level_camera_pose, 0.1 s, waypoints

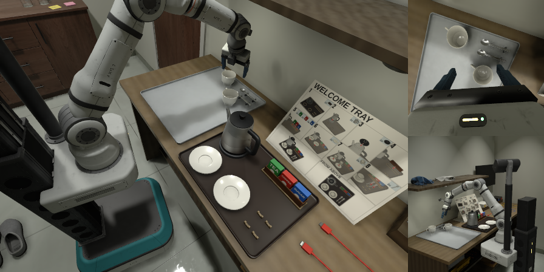R 169 513 847, 12 95 28, 85 5 -52, 96. Base. Camera 682, 4 76 65, 100 -6 0
R542628462512595528585505448096 B500500500

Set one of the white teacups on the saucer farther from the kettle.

R540631471514595529587502450096
